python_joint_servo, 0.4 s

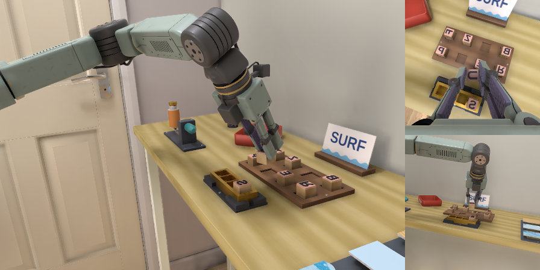R joints 1 106 92 94 106 92 -98, 706 -399 99, 53 3 -85, 5 -100 0, 25. Torso joints 618. Camera 247 -811 303, 57 77 -28, 79 -61 -7
arm.servo_j([0.023, 1.847, 1.600, 1.642, 1.852, 1.601, -1.713])
arm.gripper.move(0.025)
torso.move(0.618)

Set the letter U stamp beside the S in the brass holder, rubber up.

arm.servo_j([0.255, 1.897, 1.737, 1.366, 1.593, 1.899, -2.374])
arm.gripper.move(0.017)
